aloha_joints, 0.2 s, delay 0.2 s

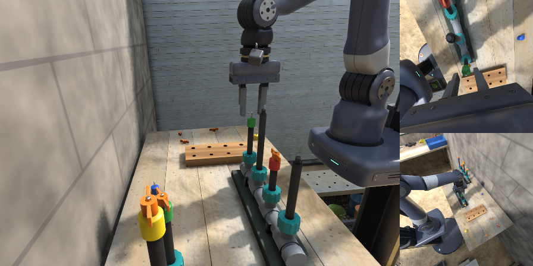R joints -15 21 91 0 68 105, 450 104 225, 0 0 -100, 100 0 0, 36. Torso joints 514. Base. Camera 628 636 401, -7 -92 -39, -99 10 -4
[-0.259, 0.362, 1.584, -0.001, 1.192, 1.833, 0.32, 0.514, 0.000, 0.000, 0.000]

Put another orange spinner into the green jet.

[-0.121, 0.399, 1.496, 0.000, 1.248, 1.556, 0.24, 0.514, 0.000, 0.000, 0.000]
